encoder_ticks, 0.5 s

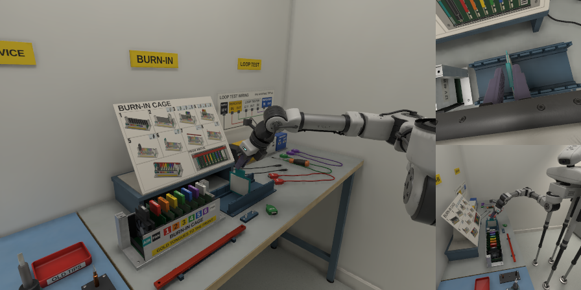R joints 79 93 -85 120 -109 67 46, 765 -141 996, 57 -1 -82, -2 -100 0, 15. Torso joints 656. Base. Camera 272 482 1311, 67 -68 -29, -71 -70 1
2947,3111,1079,3408,808,2814,2573,15,656,0,0,2048

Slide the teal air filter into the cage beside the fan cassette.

2949,3092,1051,3412,775,2799,2580,15,656,0,0,2048
